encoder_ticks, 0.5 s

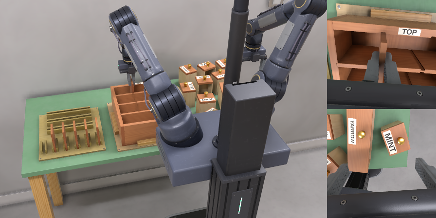R joints 6 3 5 126 -26 53 14, 320 -257 245, 0 0 -100, 1 -100 0, 110. L joints 5 41 1 90 -27 50 12, 518 254 148, 0 0 -100, -1 -100 0, 8. Torso joints 576. Base. Camera -1039 509 1147, 78 -21 -59, -26 -97 0
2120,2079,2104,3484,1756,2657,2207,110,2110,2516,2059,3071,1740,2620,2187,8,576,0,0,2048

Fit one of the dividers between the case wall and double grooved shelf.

2120,2078,2104,3484,1756,2657,2207,110,2124,2584,2040,3075,1723,2542,2198,0,576,0,0,2048
